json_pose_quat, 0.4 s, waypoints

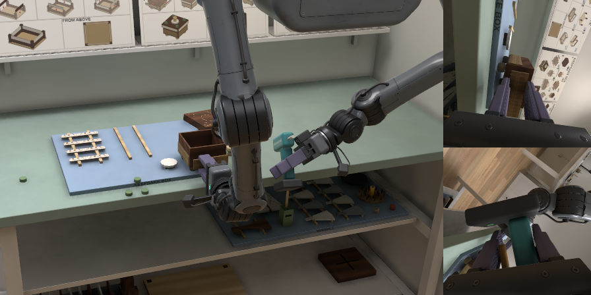R 119 20 864, -13 91 -39, -78 15 61, 51. L 244 168 835, 100 0 0, 0 2 100, 28. Base. Camera -1166 676 1630, 83 -33 -44, -35 -94 4
{"right": {"position": [0.119, 0.020, 0.864], "rotation": [0.192, -0.397, 0.733, 0.518], "gripper": 0.051}, "left": {"position": [0.244, 0.168, 0.835], "rotation": [0.503, 0.495, 0.505, 0.497], "gripper": 0.028}, "base": [0.000, 0.000, 0.000]}

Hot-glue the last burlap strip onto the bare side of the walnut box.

{"right": {"position": [0.119, 0.021, 0.864], "rotation": [0.194, -0.394, 0.733, 0.520], "gripper": 0.050}, "left": {"position": [0.243, 0.164, 0.825], "rotation": [0.502, 0.496, 0.505, 0.497], "gripper": 0.026}}
